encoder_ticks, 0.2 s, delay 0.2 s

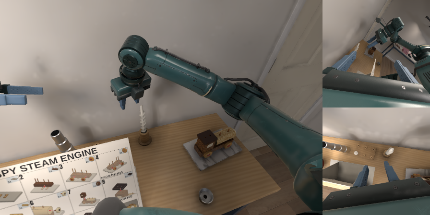R joints 72 20 -61 95 60 -97 -138, 526 -39 1100, 31 14 -94, 37 -93 -1, 45. L joints 44 41 -13 88 -61 89 -31, 490 199 1212, 3 -96 -27, -91 -14 39, 110. Torso joints 496. Base. Head -17 41. Camera 110 -25 1432, 72 -22 -66, -29 -96 0
2863,2273,1349,3124,2727,939,478,45,2549,2520,1896,3048,1349,3060,1694,110,496,0,0,2048,1853,2519

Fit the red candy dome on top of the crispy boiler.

2864,2272,1348,3124,2727,939,478,45,2549,2520,1896,3048,1349,3060,1694,110,496,-3,63,2049,1854,2519
